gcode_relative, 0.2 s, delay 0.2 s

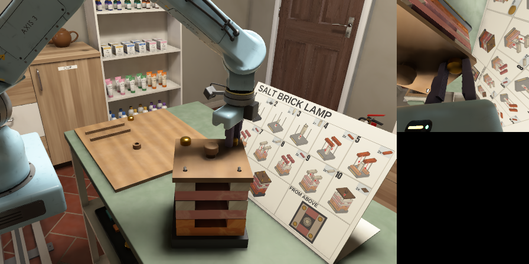R 552 -269 206, 0 1 -100, 94 35 0, 24. Base. Camera 118 -741 544, 51 73 -46, 83 -56 2

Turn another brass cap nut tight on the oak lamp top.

G91 G1 X0.1 Y-2.2 Z0.0 A0.0 B-0.1 C-11.5 S0.0
